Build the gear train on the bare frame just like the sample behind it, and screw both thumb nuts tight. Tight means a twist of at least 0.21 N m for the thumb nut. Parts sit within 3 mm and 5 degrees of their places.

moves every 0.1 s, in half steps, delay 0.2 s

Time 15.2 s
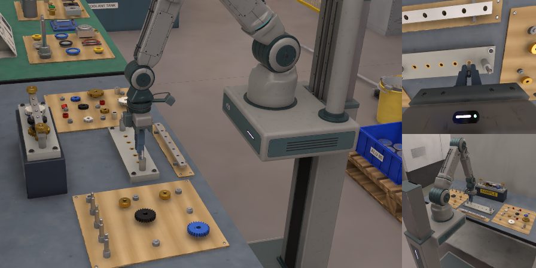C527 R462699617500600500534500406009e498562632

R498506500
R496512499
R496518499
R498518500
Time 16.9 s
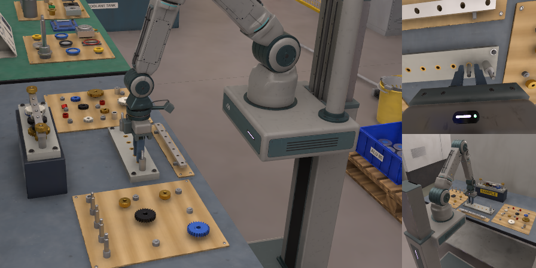C527 R461705617500600500534500406024e494566630

R496434489
R490428469
R479446441
R470474414
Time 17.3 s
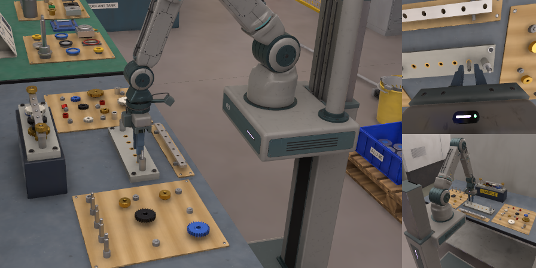C527 R461698616500600500534500406024e499561632

R463494399
R460502394
R462500394
R462500394
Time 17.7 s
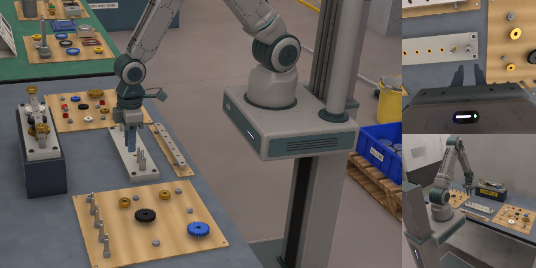C527 R455691601500600500534500406024e502562626

R462500393
R462502393
R462502394
R462500396
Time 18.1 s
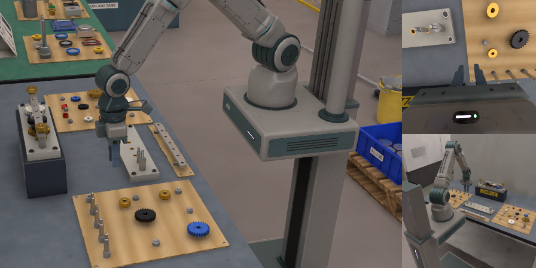C527 R448690580501600500534500406024e499570615

R467504410
R478512434
R487514465
R495508487
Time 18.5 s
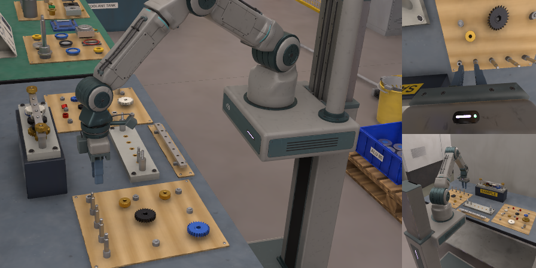C527 R440691559501600500534500406024e496582605

hold
R500500500
hold
R500502500
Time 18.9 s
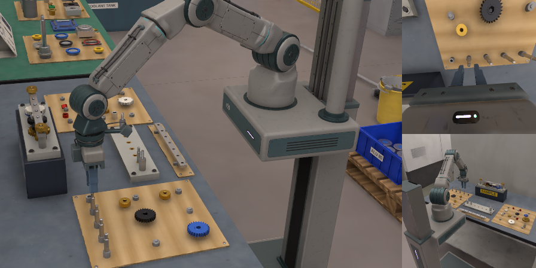C527 R439693555501600500534500406024e495587602

R500516500500498500500
R500532500500496500500
R500544502
R500544502
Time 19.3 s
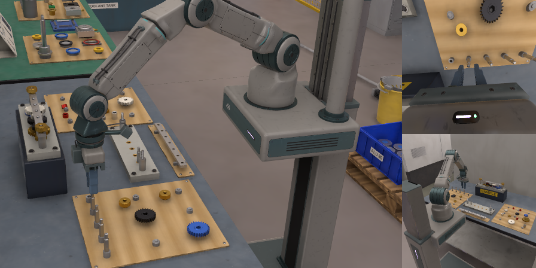C527 R439695555500600500535500406024e495587602

R502538500
R502532500
R500520500
hold
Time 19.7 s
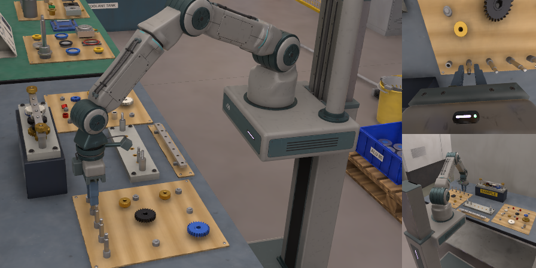C527 R439703555500600500536500407024e493592600

hold
hold
R500498500500500500476
hold
hold
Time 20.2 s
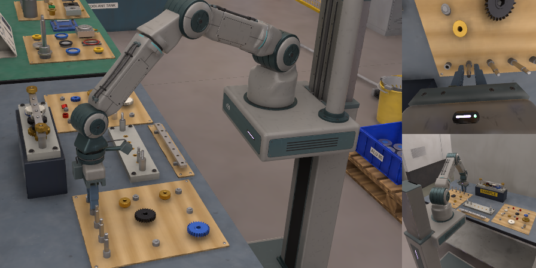C527 R439705555500600500536500407024e492594600

hold
hold
hold
R502484500
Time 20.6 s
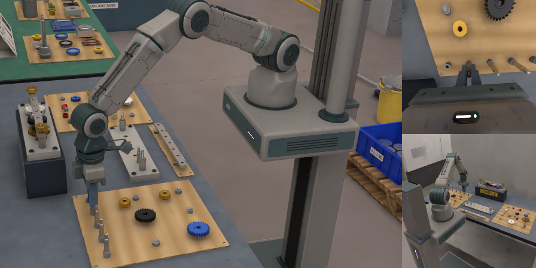C527 R439704555500600500536500407009e492594600

R500456500
R500426500
R500412502
R504418519
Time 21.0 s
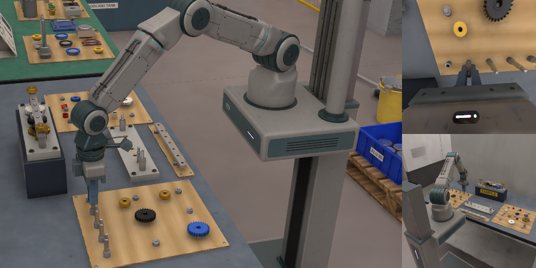C527 R439701555500600500536500407009e493591601

R513436549
R520458582
R525480601
R527494609
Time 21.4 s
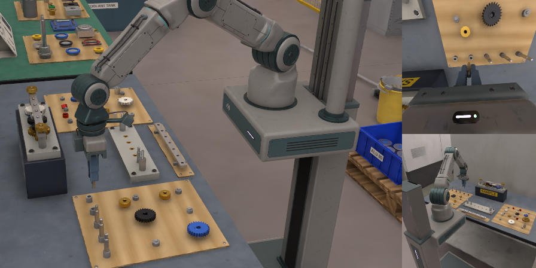C527 R440684561500600500536500407009e498576608

R529500612
R529500612500502500500
R529500612
R527500611
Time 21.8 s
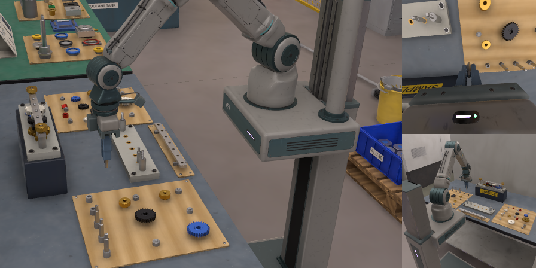C527 R445683580500600500536500407009e500567617

R527498611
R529500610
R529500610
R526508603502502498500
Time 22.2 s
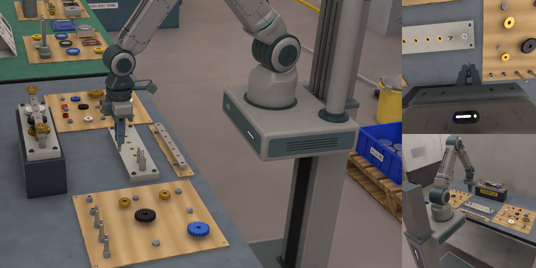C527 R451683602500600499535499406009e503559629

R523522590
R518544565
R507560534
R502564511
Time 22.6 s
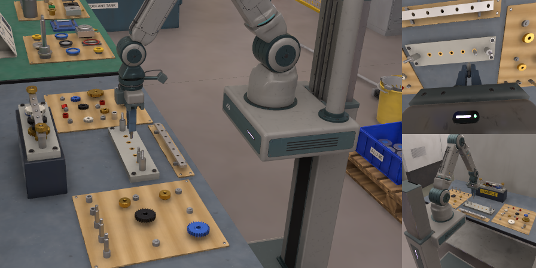C527 R456685622500600500534500406009e504555638

R500560500
R500542498
R500520498
hold
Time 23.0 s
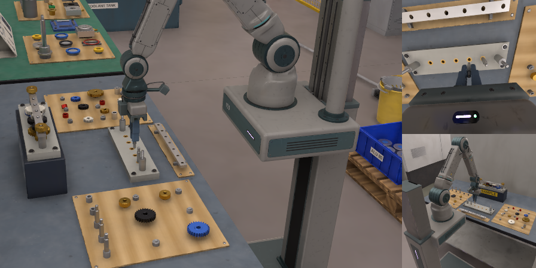C527 R457697627501600500534500406009e497561638

R500500500
hold
hold
hold
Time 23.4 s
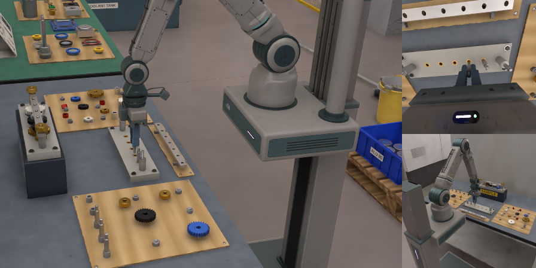C527 R457700626500600500534500406009e495563637

R502504500
R504510501498500500500
R504516501
R500520502
R500522502
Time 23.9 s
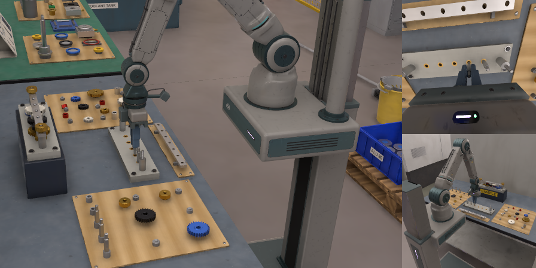C527 R457701626501600500534500406009e494563637

R500520500
R500512500
hold
hold
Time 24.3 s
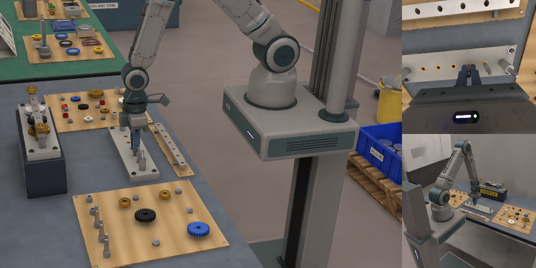C527 R457705627501600499534499406009e492566637

R500500500500500500515
hold
hold
hold
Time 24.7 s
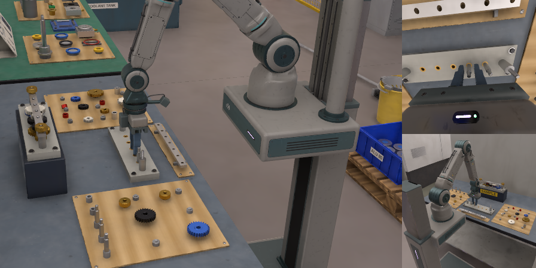C527 R457705627501600499534499406024e491566637

R500496500
R500470500
R498444498
R498428481
R494434458
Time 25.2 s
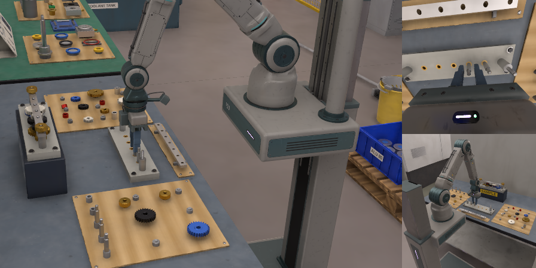C527 R457702626501600499534499406024e492565638

R488456426
R485482403
R483498391
R482502388
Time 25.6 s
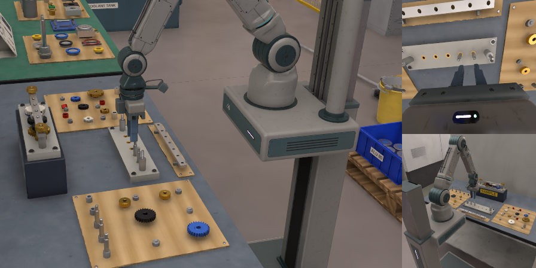C527 R455690614501600500534499406024e501559633

R481502390
R483502391
R483500391
R483500391
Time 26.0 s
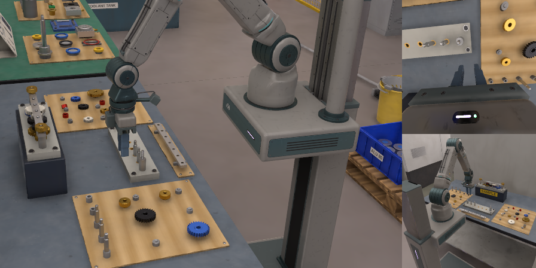C527 R452691594501600500534500406024e500564624

R483500393
R483500391
R483500391
R483500391
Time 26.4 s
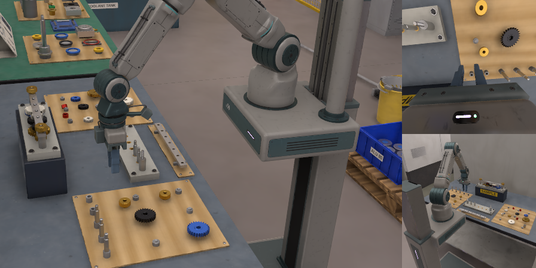C527 R449691573501600500534500406024e500571612

R483502393
R484502397
R487508420
R490514447
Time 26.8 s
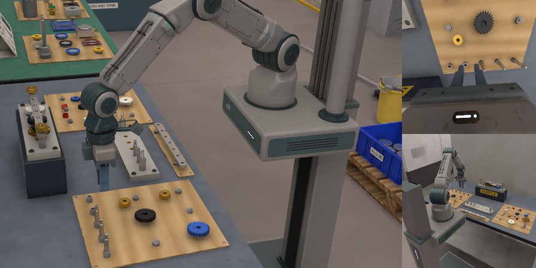C527 R445691551501600500534500406024e499582601

R495512476
hold
hold
hold
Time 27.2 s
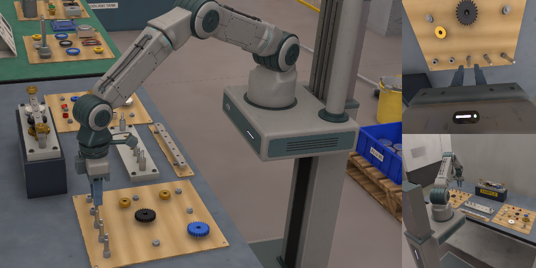C527 R444693541501600500534500406024e498592595

R500500500
R500502500
R500516500
R500532500
R500544500
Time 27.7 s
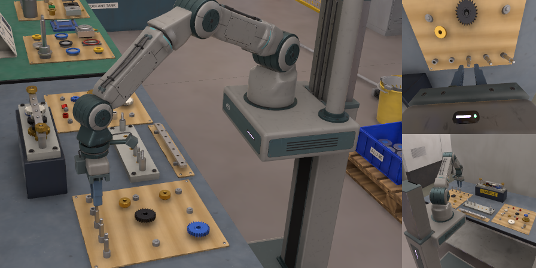C527 R444693541501600500534499406024e498592595

R500544502
R500540502
R500534502
R500520500
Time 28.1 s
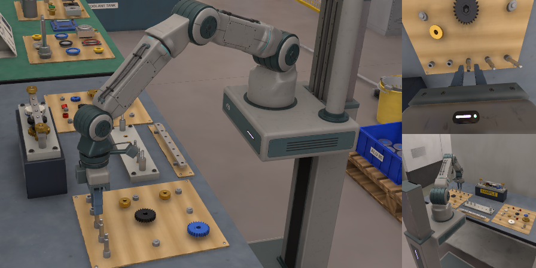C527 R444700541501600500534499406024e497596594

hold
hold
R500498500502500500476
R500500500
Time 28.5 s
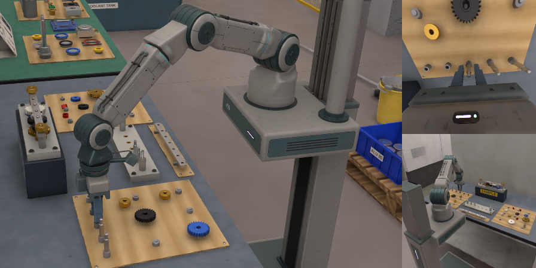C527 R443705541501600500534499406024e496599593

hold
hold
hold
hold
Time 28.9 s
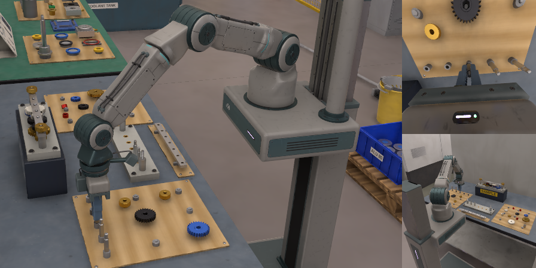C527 R443705541500600501534500406008e496599593

R502494500
R502470500
R500440500
R500418500
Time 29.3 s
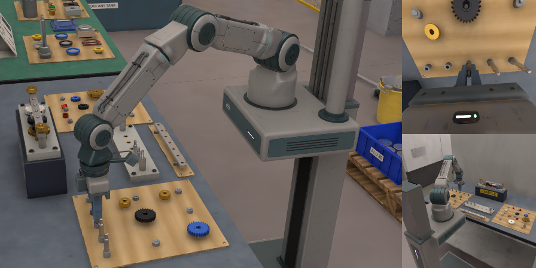C527 R444704541501600501534500406009e496599593

R501412506
R504424533500500500500
R505444564
R508470593
